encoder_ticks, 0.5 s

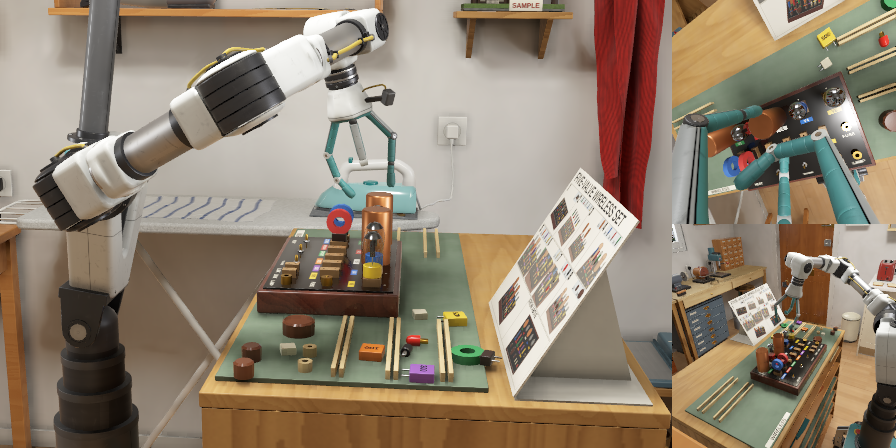R joints 129 28 -91 95 -73 87 32, 539 24 214, 26 15 -96, -77 -57 -29, 73, tips 0 -42 200, -38 -22 122, -36 21 200. Torso joints 238. Base. Camera 610 -1574 527, -8 97 -23, 100 9 1
3514,2368,1014,3124,1220,3042,2410,73,0,-42,200,-38,-22,122,-36,21,200,238,0,0,2048

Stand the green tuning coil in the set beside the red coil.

3511,2537,971,3096,1147,3042,2351,72,0,-42,200,-38,-22,123,-36,21,200,237,0,0,2048
